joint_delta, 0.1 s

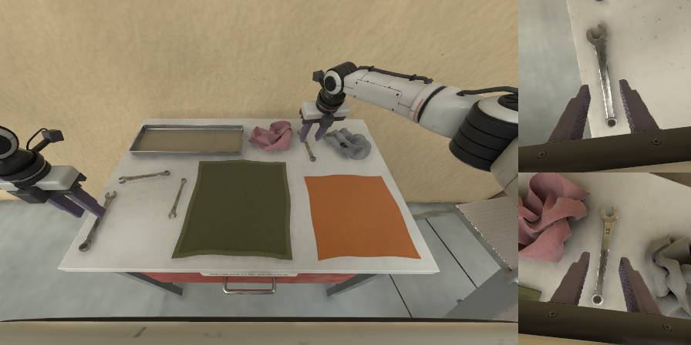R joints 83 19 -98 48 86 -63 23, 684 -182 846, 27 5 -96, 15 -99 -1, 45. L joints 77 82 -91 103 85 -77 23, 389 456 847, 0 0 -100, 3 -100 0, 45. Torso joints 368. Base. Head 0 52. Camera 145 0 1330, 62 0 -79, 0 -100 0

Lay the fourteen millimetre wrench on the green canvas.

R497499500497499502499500 L497499498498498505500500 B500500500 E500501
